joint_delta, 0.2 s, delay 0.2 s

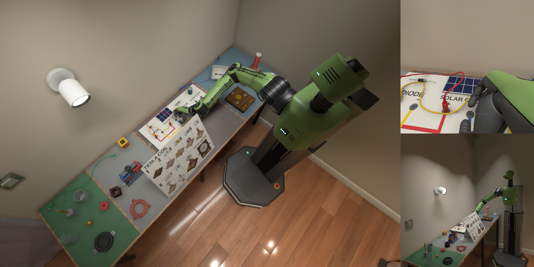R joints -28 57 99 -54 133, 382 -541 54, 51 2 -86, 6 -100 1, 14, tips 17 27 106, 17 67 108, 6 44 74, -10 40 66. Torso joints 721. Base. Camera 664 82 1238, -26 -35 -90, -81 59 1

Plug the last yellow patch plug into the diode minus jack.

R518488482508479499t500500500i499500500m500500499r500500500 B500500500
